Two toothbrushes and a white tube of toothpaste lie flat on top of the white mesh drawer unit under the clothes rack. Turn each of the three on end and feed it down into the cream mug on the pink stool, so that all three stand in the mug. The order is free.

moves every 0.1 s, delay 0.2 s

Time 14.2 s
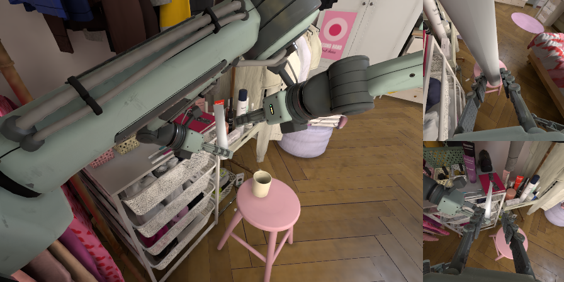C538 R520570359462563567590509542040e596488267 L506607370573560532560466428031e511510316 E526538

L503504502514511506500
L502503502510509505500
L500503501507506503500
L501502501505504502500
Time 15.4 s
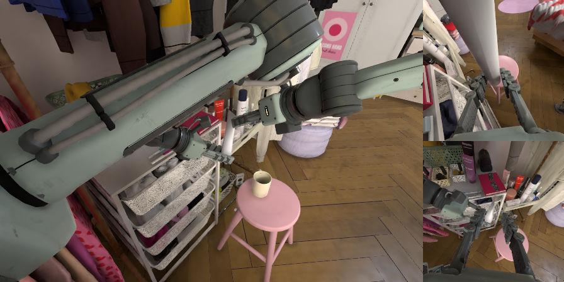C538 R518574362462564567590509542035e595490269 L507610371573560533543497410031e513515315 E526538

R488519519
R490515515
R493510511
R497504506
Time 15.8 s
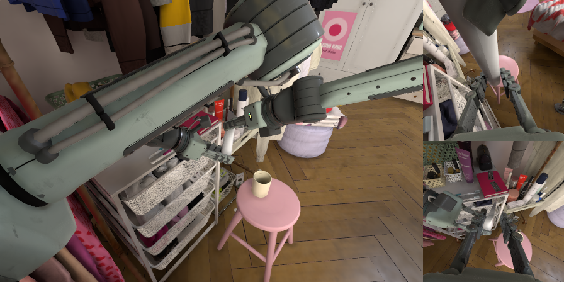C538 R513582370462564567590509542034e589498278 L507610371573561533543497410031e513515315 E526538

hold
hold
R500500500500500500475
R500500500
hold
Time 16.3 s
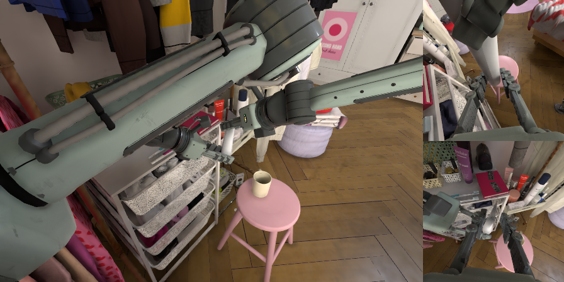C538 R512584373462563567590509542034e587501281 L507610371573560533543497410031e513515315 E526538

hold
hold
hold
hold
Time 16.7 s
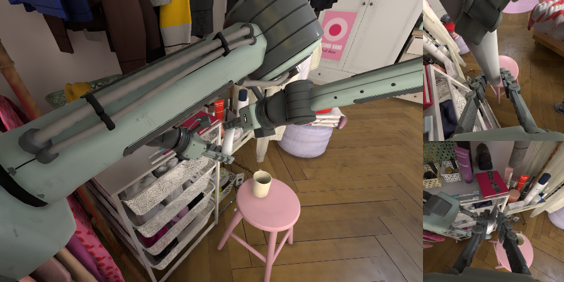C538 R512584373462563567590509542014e587501281 L507610371573560532543497410031e513515315 E526538

hold
hold
hold
L499499500501500499505
hold
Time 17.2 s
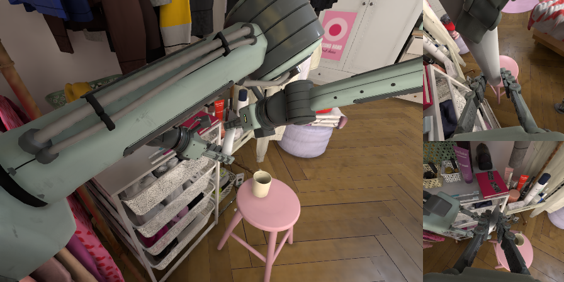C538 R512584373462563567590509542013e587501281 L507610371573561532543497410033e513515315 E526538

L500500500
hold
hold
hold
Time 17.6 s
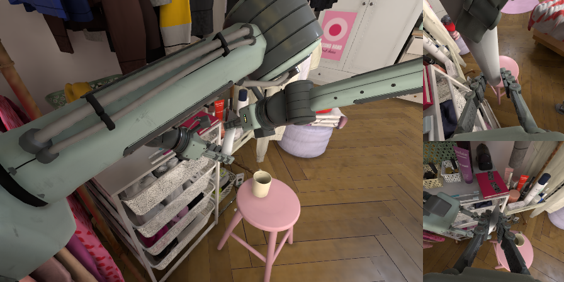C538 R512584373462563567590509542013e588501281 L507610371573560533543497410033e513515315 E526538

hold
L500500500500500500519
hold
hold
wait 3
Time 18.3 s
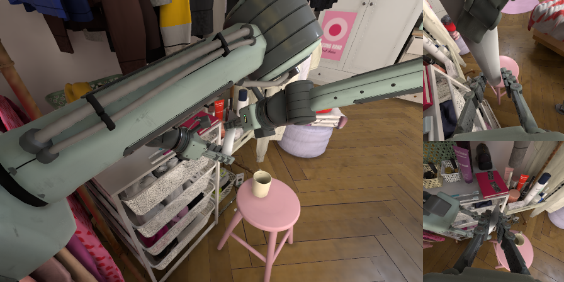C538 R512584373462564567590509542013e587501281 L507610372573560533543497410040e513515315 E526538

L498498499499499500500
L494494497497498499500
L489489495495496498500
L484484493492493497500
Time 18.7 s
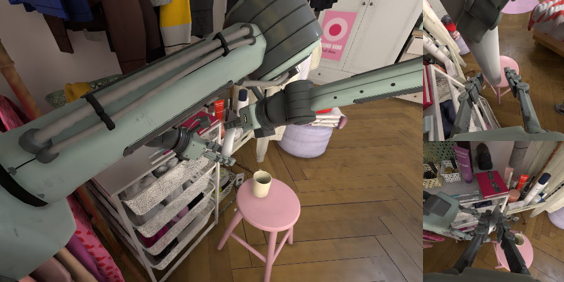C538 R512584373462564567590509542012e587501281 L507610371573560533543497410052e513515315 E526538

R501501500500501500500 L482481492490490495500
R504502502500503500500e500503501 L482482492487488494500e487479504
R506505504500504500500e502506501 L486487494485486493500e486480504
R509508506501506499500e503511503 L490493497482483492500
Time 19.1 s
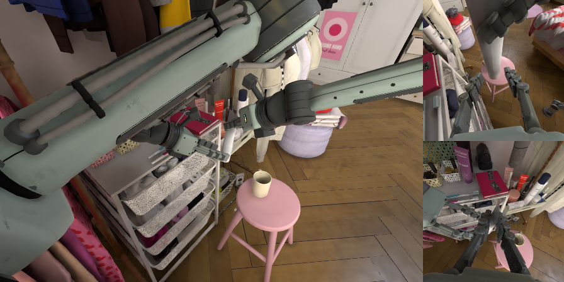C538 R512584373462564567590509542012e587501281 L501604368572560534552484416052e511509316 E526538

R512510508501509499500e504515504 L493497499479480491466
R514513510500510499500e503518505 L494498500477477489500
R516515511500511499500e501519506 L494499499476476489500
R517515512501512499500 L493498499474474488500
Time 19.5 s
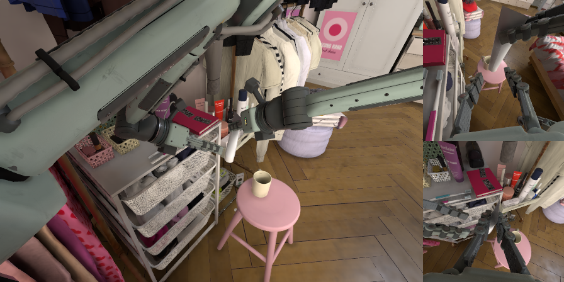C538 R516587375470563571594508533012e588505282 L496600367571561536568457441052e505501317 E526538

R517515511501513498500 L492498499473473488500
R518516511501513498500 L492498498472473488500
R517516511501513499500 L493498498472473487500
R517515512500513499500 L493498499473473487500
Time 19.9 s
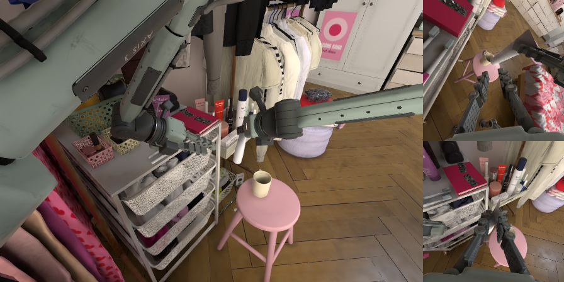C538 R523594381485564576599506515012e588514285 L492599366567563539571430492017e499493319 E526538

R517515512500513498500 L490498499473473488500
R517516511501513498500 L487498498474471490500e494489495
R517516511501512499500 L482499498476469492500e501492493
R518516511500512499500 L476500499478467494500
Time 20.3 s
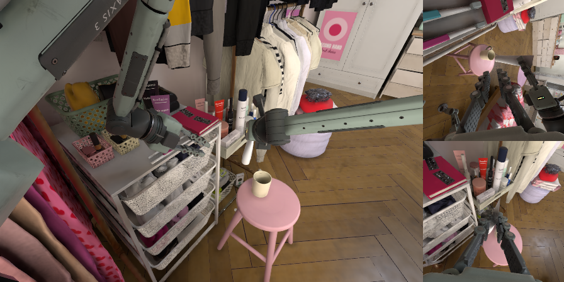C538 R531602386502563577600503495012e584521288 L489598366563567539547427549018e491486319 E526538

R518517511500513498500 L472500499478466496500
R518520512501512498500 L471500499479466496500
R518522512501510499500 L472501498480467497500
R516525510501507500500 L473501498480468497500e497491493
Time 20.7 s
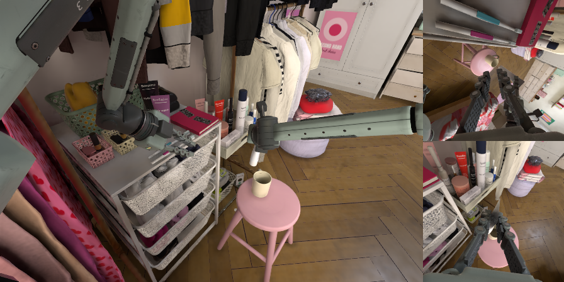C538 R539609391518563576597501475012e579528291 L479598365550576542506449586018e490481316 E526538

R511524508500504500500 L475500499482471497500e503497494
R509521506 L478500499483474497500e501498497
R506516504 L481500499485477498500e496496499
R504511503 L484500499488480498500
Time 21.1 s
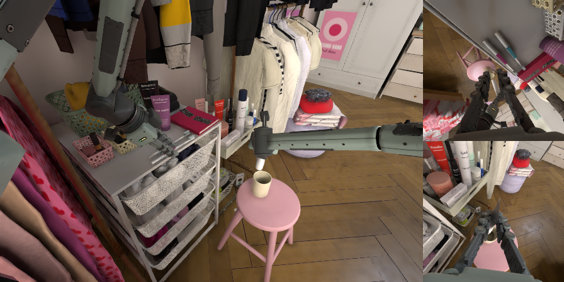C538 R546620396528562573593500464012e573538293 L467598364534586538460476589018e488477313 E526538

R502507502 L486501498490483498500
L489500499492486499500
L492500499494490499500
L495500499496493499500
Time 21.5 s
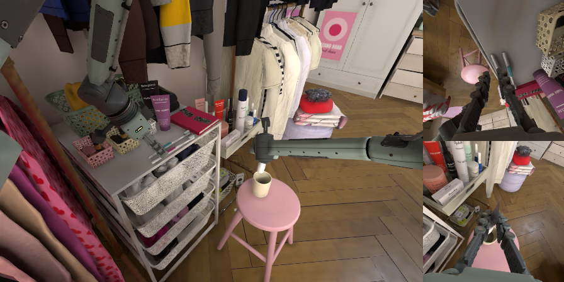C538 R548626398528562573593500464012e572543293 L459598364526592530434494575018e486476313 E526538

L497500500498496500500
L499500500
hold
hold
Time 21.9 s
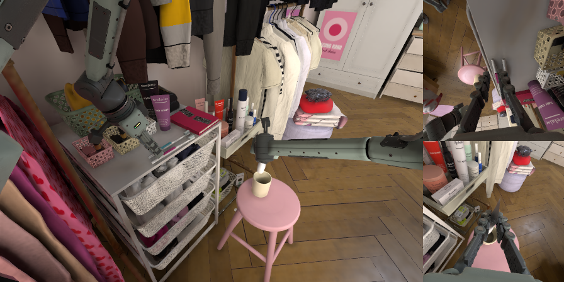C538 R548626398528562573593500464012e572543293 L456598363524593527426500567018e486476314 E526538

hold
R499505500499499498500 L501505502
R498510500497497497500 L501510504
R497516500496497498500 L501512504
R498520501496497498500 L502510503e506511506
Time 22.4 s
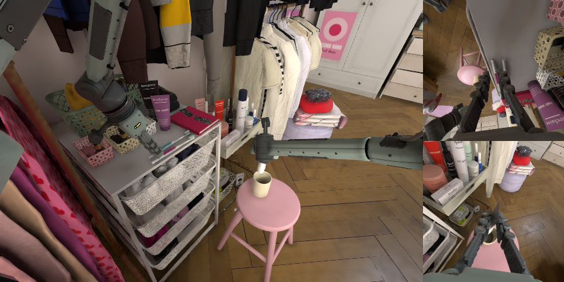C538 R548626398528562573593500464012e571543293 L456598363524593527426499567018e486477314 E526538

R498522500 L502508503e510513505
R499524499e495524496 L502507502e509512504
R499524500e494525496 L502507502e505509504
R501524500e490520497 L502506502500500500489
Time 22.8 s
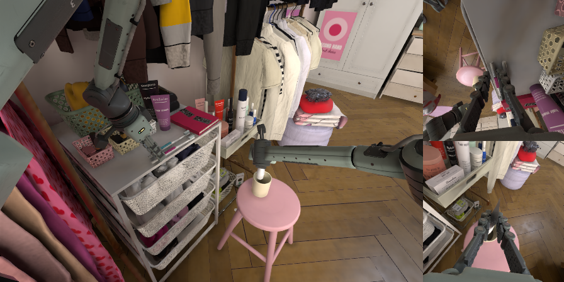C538 R547635398527565571595494469012e567549294 L457604365524593527426500567018e488481317 E526538

R500523500e489519497 L501504501
R500522499
R499517500
R500512500 L500503501
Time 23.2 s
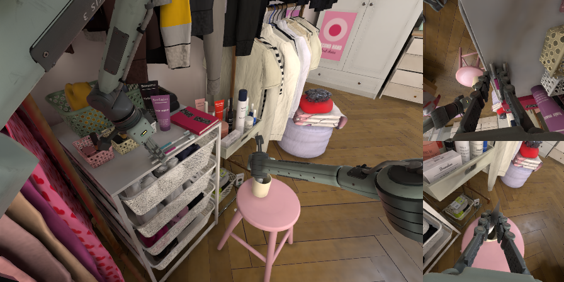C538 R547646398527565571595494469012e563559292 L458605366524593527426499567018e489484319 E526538

R500509500 L499498500
R500507500 L497492498
R499504500 L497484495
L500479492
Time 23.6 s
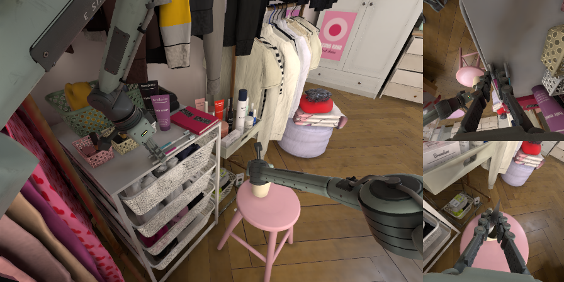C538 R547652398527565571595495469012e560564291 L458605366523593527426499567011e490483318 E526538

L501482492499500500496
L501488494
L501494497
L500498499
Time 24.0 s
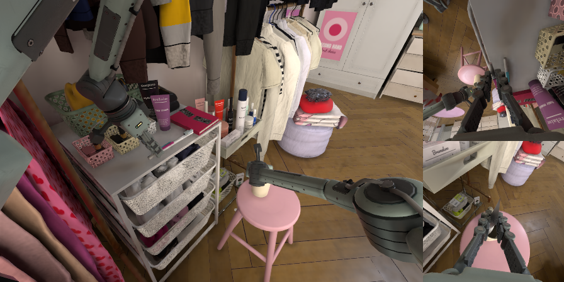C538 R547653398527565571595495469012e559565291 L457597363523593527426500567010e491478313 E526538

hold
L500500500
hold
hold
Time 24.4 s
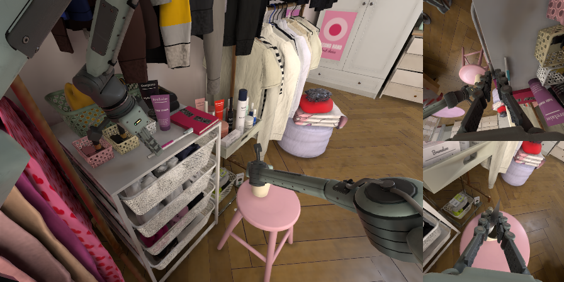C538 R547653398527565571595494469012e559565290 L457596362524594526426500567010e491477311 E526538

R500501500
R500502500500500500520
hold
hold
hold
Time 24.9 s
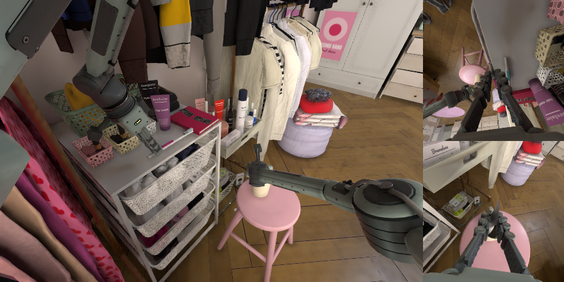C538 R547654398527565571595495469012e559565290 L458596362524594526426500567010e491477311 E526538

hold
hold
R500500499 L501500500501500499500
R498496494 L505501500502502498500
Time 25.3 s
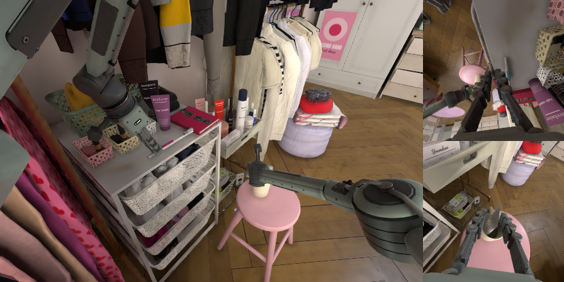C538 R547654398527565571595494469032e559565290 L458596362524594526426500567010e491477311 E526538

R496490489 L510501500502503497500
R493483482 L516502500503505496500
R491477475 L521503500505507494500
R492471472500499503500 L526505500506509492500
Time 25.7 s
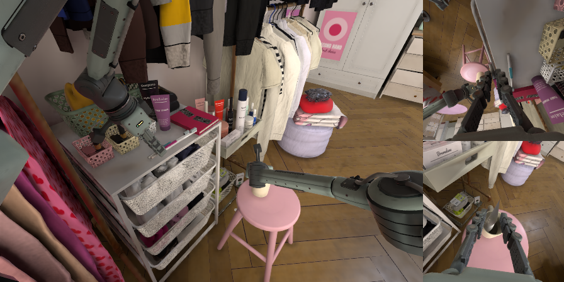C538 R546650394527565571595494469033e563562291 L461596362528592528428501569010e491477311 E526538

R495468470500498507500 L530505500507511491500
R501467470501496511500 L532505500508511491500
R504465471501494514500 L532504499507511491500e501509508
R506464472501493516500 L531503498506511490500e507514508
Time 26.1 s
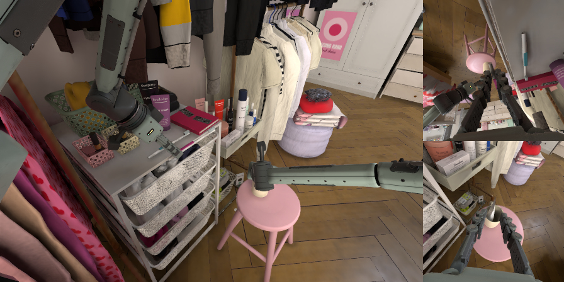C538 R543637381520566572596502471033e578549290 L473598362543585531439501579010e488478313 E526538

R506463472502493516500 L531503496506511490500e506515509
R506463471502494516500 L530502495505511489500e509518509
R505463471501494517500 L529500494504511489500e509517508
R506464472501493517500e543496453 L529500493503512490500e503515508
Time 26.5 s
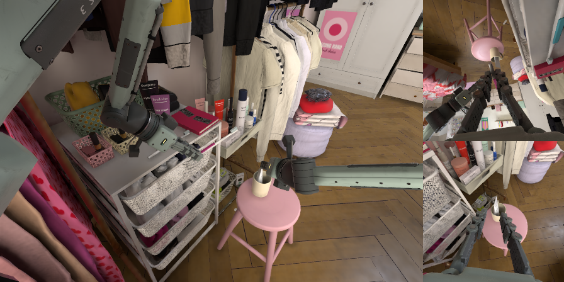C538 R546621368498566575595525481033e601537279 L487600361560574530454501589010e490483317 E526538

R506464472502493516500e540505448 L528500492503512490500e506516507
R506464471502493516500e534503449 L528499491503511489500e512520505
R506463471502493517500e528500449 L528499491503511489500e514523504
R506462472502493517500 L528499492503512489500e514523503
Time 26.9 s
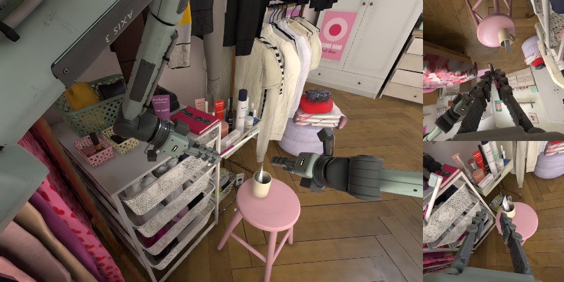C538 R548605355474561575587548491033e619534259 L500600358576562521471503596010e494490320 E526538

R504462473502493516500 L527500492503511489500e514523502
R498464480502495512500 L524500493503509491500e511520501
R491468488501497507500 L520500494502508492500e510516500
R489477495 L514500496501506494500e507512500
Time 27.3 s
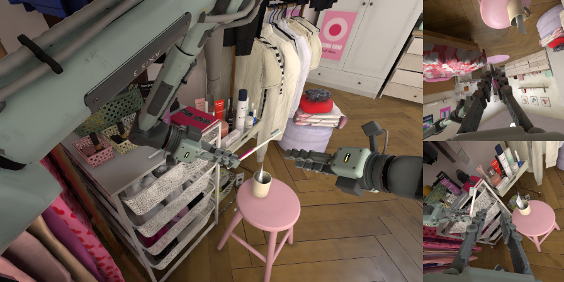C538 R550588343454550573574567501033e629529239 L512600354587548510488502599010e500500321 E526538

R491486499500499501500 L508500497501504496500e504507500
R494493500 L504500498
R498498500
hold
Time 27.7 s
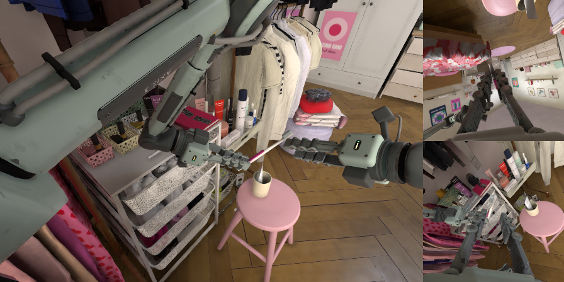C538 R546579341450548572571570503033e630523236 L518599352591541503496500600010e503506321 E526538

hold
R496503506
R491506512
R487509516 L500500501
R486509518
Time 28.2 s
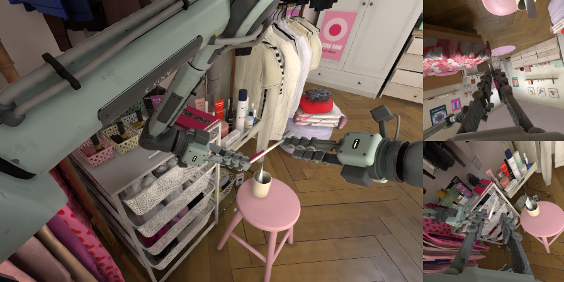C538 R545579342450547572571571503033e629523238 L518599352591541503496500600010e503506321 E526538

R487509516
R490507512
R495503506
hold
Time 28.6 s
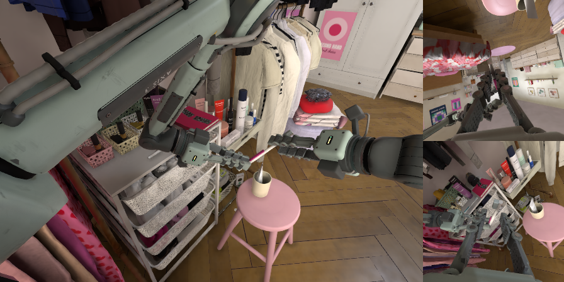C538 R539583349450548572571571503033e626529247 L518599352591541503496500600010e503506321 E526538

R500500500
R500500500500501501474
hold
R500500500500500500500
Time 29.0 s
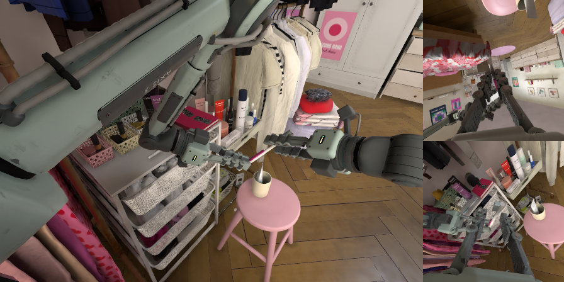C538 R538584351450548572571570503033e625530249 L518599352591541503496500600010e503506321 E526538

hold
hold
hold
hold
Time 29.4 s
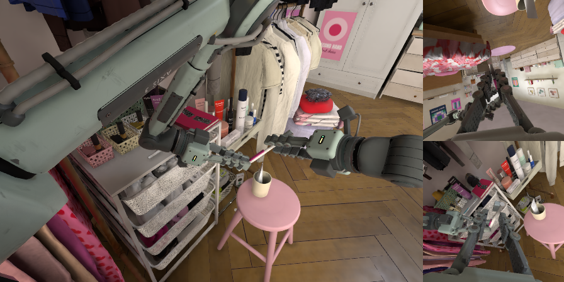C538 R538584351450547573570571502022e626531248 L518599352591541503496500600010e503506321 E526538

hold
hold
hold
hold
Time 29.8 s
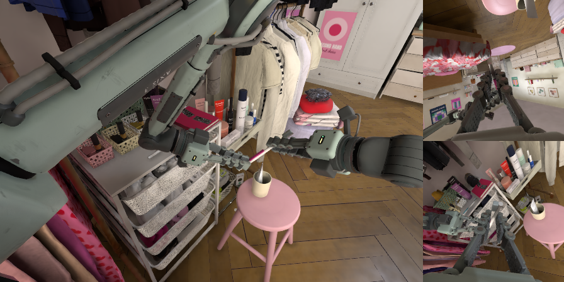C538 R538584351450548573571571502012e626531248 L518599352592540503496500600010e503506321 E526538

hold
L501501500500500501513
hold
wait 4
L500499500
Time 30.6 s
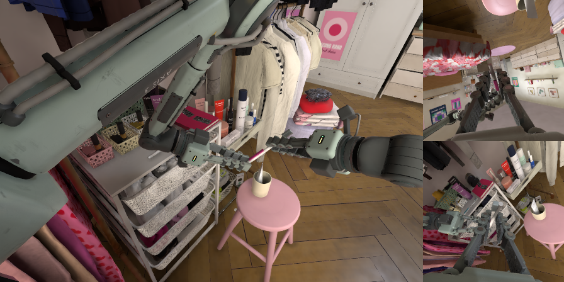C538 R538584351450547573571571502012e626531248 L518600352591541503496500600022e503506321 E526538

hold
L496498500
L489495500
L480493501500498502500
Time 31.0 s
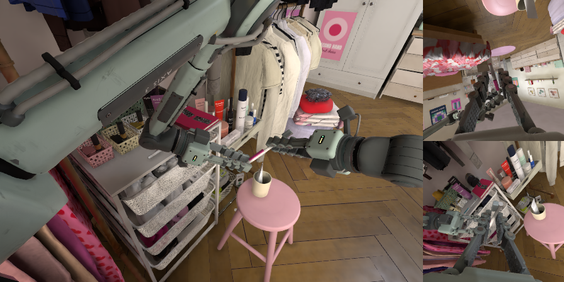C538 R538584351450547573570571502012e625531248 L518599352591541503496500600023e504506321 E526538

L474494504499494505500
R502502503500500499500 L472496507497491507500
R505506507500500496500 L472500510497488510500
R508510514499501493500 L473502511497487511500
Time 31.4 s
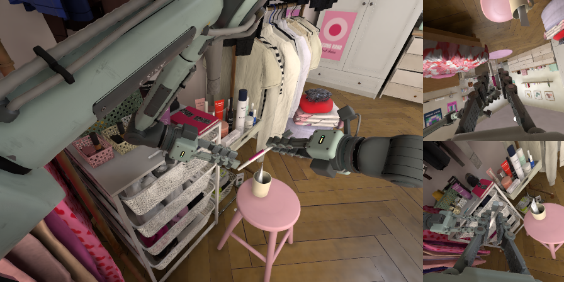C538 R538584351450547573571571502012e626531248 L508597353589546508490501599023e501504322 E526538

R512515521499502490500 L474502511496487512500
R515520527499502487500 L474502512496486512500
R518523530499503485500e481487528 L474502511497486512500
R519525533498503484500e476487532 L471502511497486512500
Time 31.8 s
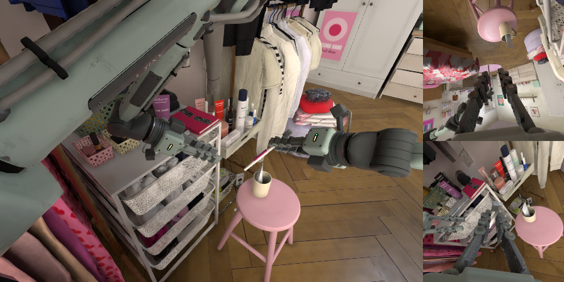C538 R542590359457554573579561501012e623528254 L496597358576561522470503595023e502499319 E526538

R519525534498503483500e474492532 L469501511496486511500
R519526533498503483500e473495530 L466501510494487511500
R520525534499503483500e470500531 L462501509494487511500
R519526533499503484500e469503529 L459500509493486511500
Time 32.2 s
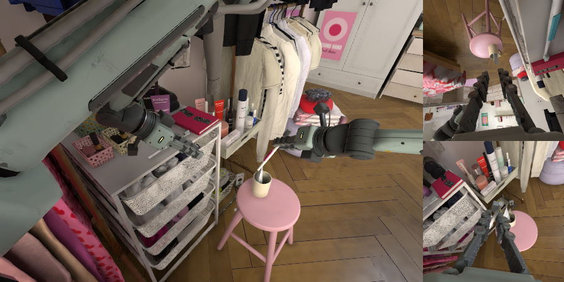C538 R550601373475564572591540496012e613523267 L483598363559574533450502587023e504496315 E526538

R516528531499503486500e472516526 L456500508492486510500
R512530528499503488500e476527521 L456500507493488509500
R507532524499502492500 L460500506494489508500
R502533520500501495500 L468500505494491507500
